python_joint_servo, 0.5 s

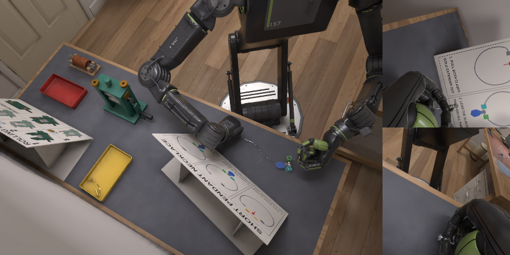R joints 41 53 -50 100 98 -96 -95, 349 -247 860, 2 -3 -100, -70 71 -4, 0, tips 17 36 106, 19 54 108, 7 44 66, -10 40 59, -21 40 53. L joints 31 22 -39 99 65 -47 92, 504 -56 975, -9 -100 -4, -79 4 61, 0, tips 17 -39 105, 19 -51 108, 7 -45 62, -10 -42 56, -22 -41 51. Torso joints 446. Base. Camera 778 -302 1871, -43 -7 -90, 10 99 -12
right.servo_j([0.713, 0.934, -0.881, 1.753, 1.706, -1.676, -1.665])
right.gripper.move(0.000)
right.move_thumb(0.017, 0.036, 0.106)
right.move_index(0.019, 0.054, 0.108)
right.move_middle(0.007, 0.044, 0.066)
right.move_ring(-0.010, 0.040, 0.059)
right.move_little(-0.021, 0.040, 0.053)
left.servo_j([0.547, 0.379, -0.681, 1.722, 1.128, -0.823, 1.605])
left.gripper.move(0.000)
left.move_thumb(0.017, -0.039, 0.105)
left.move_index(0.019, -0.051, 0.108)
left.move_middle(0.007, -0.045, 0.062)
left.move_ring(-0.010, -0.042, 0.056)
left.move_little(-0.022, -0.041, 0.051)
torso.move(0.446)
base.move(0.000, 0.000, 0.000)

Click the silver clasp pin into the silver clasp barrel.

right.servo_j([0.872, 0.781, -0.890, 1.664, 1.657, -1.620, -1.337])
right.move_thumb(0.020, 0.056, 0.093)
right.move_index(0.023, 0.034, 0.093)
right.move_middle(0.007, 0.045, 0.063)
right.move_ring(-0.011, 0.041, 0.057)
right.move_little(-0.021, 0.041, 0.052)
left.servo_j([0.542, 0.381, -0.681, 1.727, 1.121, -0.806, 1.585])
left.move_thumb(0.021, -0.059, 0.092)
left.move_index(0.023, -0.032, 0.092)
left.move_ring(-0.011, -0.042, 0.056)
left.move_little(-0.021, -0.041, 0.052)
